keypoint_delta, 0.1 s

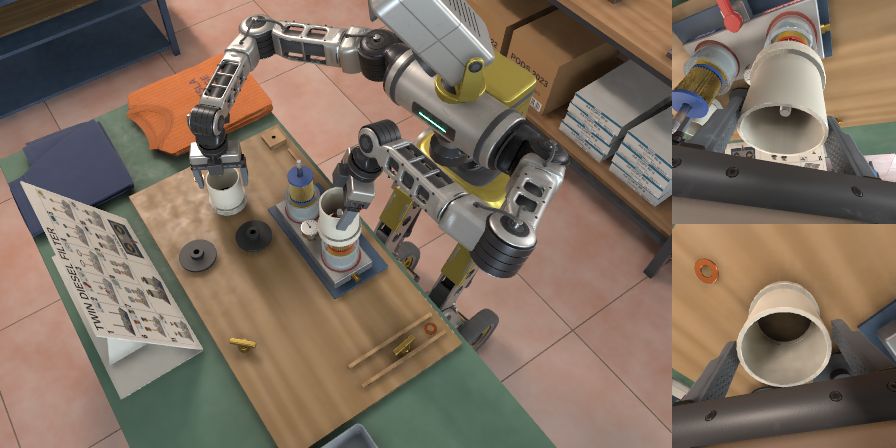R -298 1171 935, 0 100 0, 100 0 6, 95. L -13 1025 748, -34 94 -2, 6 0 -100, 81. Base. Camera 1262, -2 82 57, 100 2 0

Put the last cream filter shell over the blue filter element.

R500504500519500501481500499 L501534500500500506500500494 B500500500
